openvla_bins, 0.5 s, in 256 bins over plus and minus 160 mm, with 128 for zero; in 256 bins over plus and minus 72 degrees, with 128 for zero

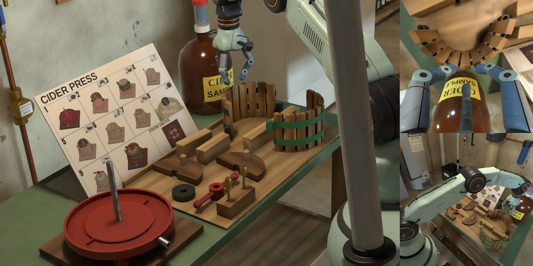R 91 -163 1849, 7 88 46, -100 9 -2, 42, tips 0 -29 147, 25 14 147, -25 14 146. Base. Camera 865, -8 -88 -46

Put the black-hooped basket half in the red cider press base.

137 149 128 128 127 127 75 128 128 128 128 128 128 128 128 128 128 128 128
